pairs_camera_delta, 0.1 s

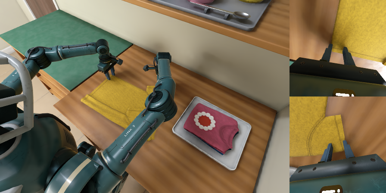R 90 -50 869, 2 60 80, 3 -80 60, 34. L -209 -128 931, 2 58 81, -52 70 -49, 34. Base. Camera 1492, -1 -59 -81

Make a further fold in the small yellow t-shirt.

R: position x=+0 y=+1 z=+2 | L: position x=+0 y=+1 z=+1 | base forward=+0 left=+0 turn_left=+0.0
